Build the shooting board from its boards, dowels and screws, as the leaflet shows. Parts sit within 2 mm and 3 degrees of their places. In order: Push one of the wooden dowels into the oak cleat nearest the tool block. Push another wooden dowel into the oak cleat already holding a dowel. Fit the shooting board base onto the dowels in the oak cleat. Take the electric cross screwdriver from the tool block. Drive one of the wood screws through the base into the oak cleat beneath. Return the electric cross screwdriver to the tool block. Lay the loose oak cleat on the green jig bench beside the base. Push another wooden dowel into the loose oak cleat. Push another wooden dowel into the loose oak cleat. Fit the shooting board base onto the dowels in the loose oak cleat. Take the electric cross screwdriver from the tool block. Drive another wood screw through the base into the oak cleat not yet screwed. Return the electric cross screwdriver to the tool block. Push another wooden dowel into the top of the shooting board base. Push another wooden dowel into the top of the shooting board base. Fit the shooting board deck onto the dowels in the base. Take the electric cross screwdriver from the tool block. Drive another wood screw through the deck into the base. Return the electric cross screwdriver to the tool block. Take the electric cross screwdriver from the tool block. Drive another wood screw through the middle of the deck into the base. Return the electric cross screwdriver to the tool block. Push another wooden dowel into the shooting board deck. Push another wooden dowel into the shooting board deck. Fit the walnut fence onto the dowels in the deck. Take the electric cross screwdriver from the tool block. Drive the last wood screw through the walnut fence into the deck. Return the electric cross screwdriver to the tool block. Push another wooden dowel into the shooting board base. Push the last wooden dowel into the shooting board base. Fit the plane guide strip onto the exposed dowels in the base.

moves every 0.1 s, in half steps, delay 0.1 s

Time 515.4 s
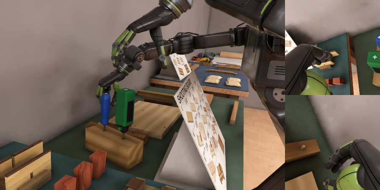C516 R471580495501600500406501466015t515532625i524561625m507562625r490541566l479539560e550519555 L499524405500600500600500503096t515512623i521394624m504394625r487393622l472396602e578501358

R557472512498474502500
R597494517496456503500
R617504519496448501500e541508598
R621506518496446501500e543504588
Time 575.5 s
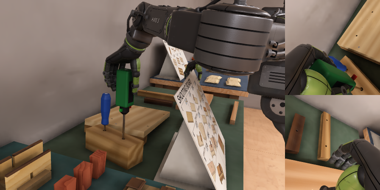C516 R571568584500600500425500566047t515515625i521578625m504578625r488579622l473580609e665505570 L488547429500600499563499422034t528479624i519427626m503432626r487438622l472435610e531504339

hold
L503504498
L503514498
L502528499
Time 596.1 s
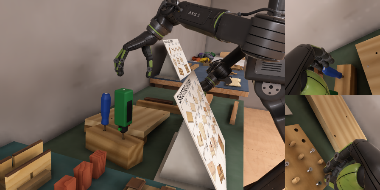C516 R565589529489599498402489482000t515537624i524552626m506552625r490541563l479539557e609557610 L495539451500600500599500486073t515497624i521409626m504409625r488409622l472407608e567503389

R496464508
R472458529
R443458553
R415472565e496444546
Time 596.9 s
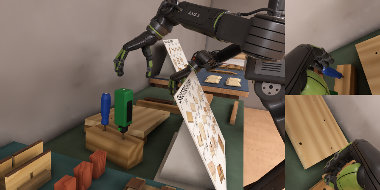C516 R539579548488599498402488482000t515537624i524552626m506552625r490541563l479539557e606541621 L495539451500600500599500486073t515497624i521409626m504409625r488409622l472407608e567503389

R395494567500502504500e482474504
R403496561e478478499
R416502555499500503500e477482496
R450516533
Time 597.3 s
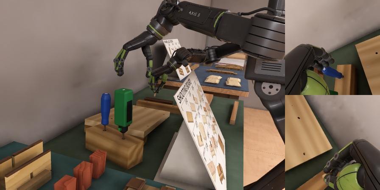C516 R517579561487599498402487483000t515537624i524552626m506552625r490541563l479539557e601536621 L495539451500600500599500486073t515497624i521409626m504409625r488409622l472407608e567504389

R482528515
R499522503501500502500
R503508501
hold
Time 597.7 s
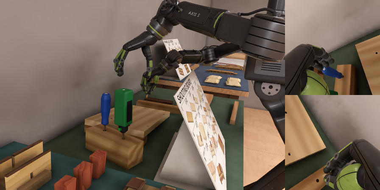C516 R512583564487599498402486482000t515537624i524552626m506552625r490541563l479539557e601537620 L495539451500600500599500486073t515497624i521409626m504409625r488409622l472407608e567504389

hold
R506506498
R509512497
R509518497
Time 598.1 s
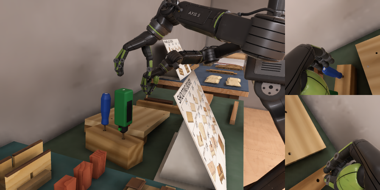C516 R512583564486599498403486483000t515537624i524552626m506552625r490541563l479539557e601537620 L495539451500600500599500486073t515497624i521409626m504409625r488409622l472407608e567504389

R506518500
R503516501
R500510504
R500504504
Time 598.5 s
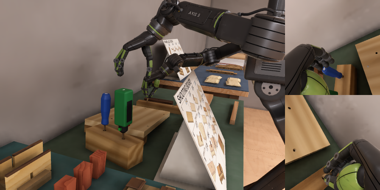C516 R513588564486599498403486483000t515537624i524552626m506552625r490541563l479539557e602540619 L495539451500600500599500486073t515497624i521409626m504409625r488409622l472407608e567504389

R501502502
R501502502
R503502501
R504504500
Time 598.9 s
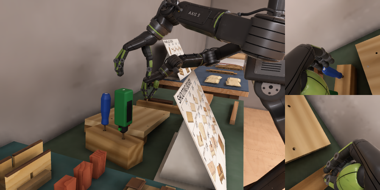C516 R513589564486599498403486482000t515537624i524552626m506552625r490541563l479539557e602540619 L495539451500600500599500486073t515497624i521409626m504409625r488409622l472407608e567504389

hold
R504502500l500501499
hold
R504496499
R504492499
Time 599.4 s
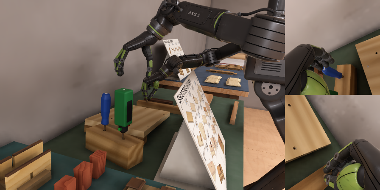C516 R513589564486599498403486483000t515538624i524552626m506552625r490541563l478540557e602540619 L495539451500600500599500486073t515497624i521409626m504409625r488409622l472407608e567504389

hold
R501492502
hold
hold
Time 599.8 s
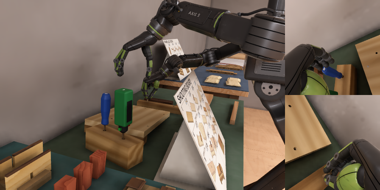C516 R513589564486599498403486483000t515538624i524552626m506552625r490541563l478540557e602540619 L495539451500600500599500486073t515497624i521409626m504409625r488409622l472407608e567504389

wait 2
R503500501t500501500i500499500m500499500
R503502501t500498500i500504500m500504500r500499501l500500501
R503502501t500495500i501508500m500508500r500500502l500500502
Rt500495500i501509500m500509500
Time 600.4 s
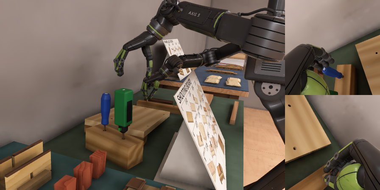C516 R513589564486599498403486483002t515537624i524553626m506554625r490541564l478540557e602540619 L495539451500600500599500486073t515497624i521409626m504409625r488409622l472407608e567504389

R503492501t500496500i500507500m500507500r500500502
R503482501m500503500
R498472501501500497500l501499501
R492470501502500493500
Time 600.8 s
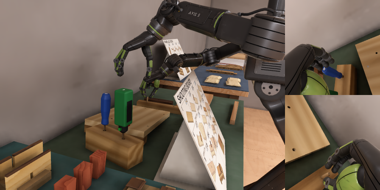C516 R513587564486599498403486482014t515532624i524562626m506562625r490541566l478540559e602540620 L495539451500600500599500486073t515497624i521409626m504409625r488409622l472407608e567504389

R483480500501500487500
R477492500503500484500
R478496499501500487500
R487496500500500489500
